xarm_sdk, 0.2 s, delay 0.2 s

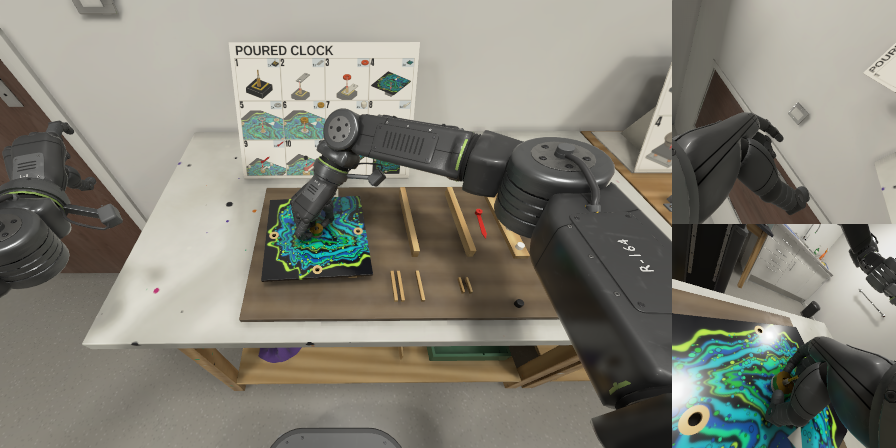R 487 41 45, 0 0 -100, -68 74 0, 14, tips 14 19 91, 15 56 92, 5 37 62, -8 34 55, -18 32 50. L 505 406 216, 77 27 -57, -54 -20 -82, 45, tips 13 0 102, 13 -79 103, 5 -37 62, -8 -34 55, -18 -33 51. Base. Head 0 50. Camera 130 2 499, 64 0 -77, 0 -100 0
right.set_servo_cartesian([487.3, 41.2, 44.9, 179.9, -0.2, -137.4])
right.set_gripper_position(152)
right.move_thumb(14.4, 19.4, 90.7)
right.move_index(14.5, 56.0, 92.1)
right.move_middle(5.3, 36.7, 62.5)
right.move_ring(-8.4, 34.2, 55.2)
right.move_little(-18.1, 32.5, 50.0)
left.set_servo_cartesian([505.5, 406.2, 215.7, -124.9, -0.2, -70.3])
left.set_gripper_position(476)
left.move_thumb(12.9, 0.1, 101.7)
left.move_index(13.1, -78.7, 103.0)
left.move_middle(5.2, -36.6, 62.2)
left.move_ring(-8.2, -33.9, 55.4)
left.move_little(-18.2, -33.0, 50.6)
base.move(0.0, 0.0, 0.0)
head.move(0.0, 50.0)

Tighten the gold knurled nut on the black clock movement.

right.set_servo_cartesian([488.6, 40.3, 44.9, 180.2, 0.2, -174.2])
right.set_gripper_position(87)
right.move_thumb(13.7, 23.3, 89.1)
right.move_index(14.9, 52.1, 90.3)
right.move_middle(5.3, 36.7, 57.8)
right.move_ring(-8.4, 34.2, 52.2)
right.move_little(-16.9, 33.0, 46.8)
left.set_servo_cartesian([505.8, 405.9, 215.6, -124.9, -0.2, -70.3])
left.set_gripper_position(472)
left.move_thumb(13.5, -0.7, 101.8)
left.move_index(13.2, -78.7, 102.9)
left.move_middle(5.2, -36.4, 62.8)
left.move_ring(-8.3, -33.7, 55.7)
left.move_little(-18.0, -32.7, 50.3)
base.move(0.1, -0.1, 0.0)
